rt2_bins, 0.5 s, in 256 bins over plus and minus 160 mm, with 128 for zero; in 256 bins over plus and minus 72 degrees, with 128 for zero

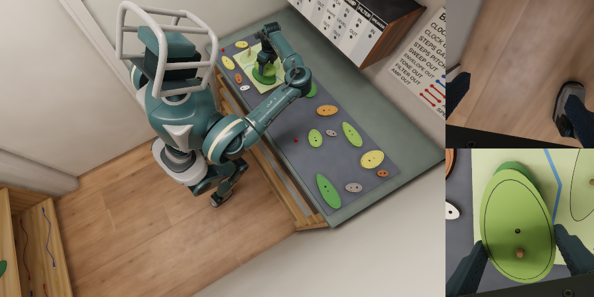R 517 2 898, 1 0 -100, 100 5 0, 75. L 153 362 340, 0 1 -100, 0 -100 -1, 110. Base. Camera -138 -457 1773, 21 32 -92, 71 -70 -8

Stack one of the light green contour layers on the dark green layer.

0 128 128 118 128 128 128 106 128 128 128 128 128 128 0 128 128 128
